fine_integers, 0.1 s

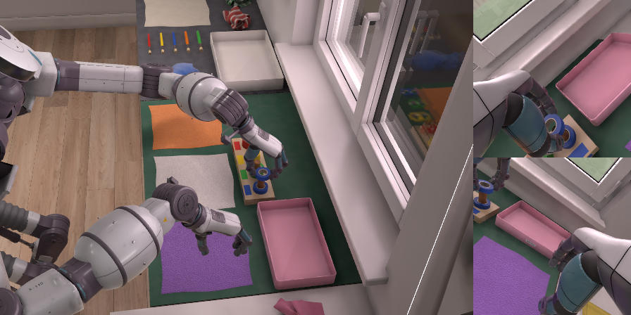R 731 -311 131, 0 0 -100, 99 11 0, 62, tips 21 17 153, 30 99 154, 6 99 155. L 874 -12 110, 0 0 -100, -99 16 0, 39, tips 21 -26 153, 30 -84 155, 5 -87 155. Base. Camera 675 -1175 1287, 7 72 -69, 100 -6 4
73128,-31146,13140,20976,23355,-41,6233,2134,1652,15333,3004,9917,15441,585,9932,15465,87359,-1200,11042,20356,-23889,58,3920,2120,-2556,15322,3004,-8371,15470,526,-8662,15475,0,0,0

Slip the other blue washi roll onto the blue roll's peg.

73127,-31154,13132,20978,23356,-39,6225,2150,1656,15327,3000,9890,15441,589,9935,15460,87234,-1110,10842,20486,-23829,-65,2422,2205,-3676,15126,2992,-7627,15345,553,-8217,15355,-2,-7,0
